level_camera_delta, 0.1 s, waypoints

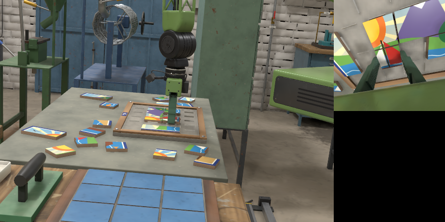R 45 383 1465, 0 100 0, 4 0 100, 54. Base. Camera 391, 2 24 97, 100 -8 0

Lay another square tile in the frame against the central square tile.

R500500500500501500489 B499500500
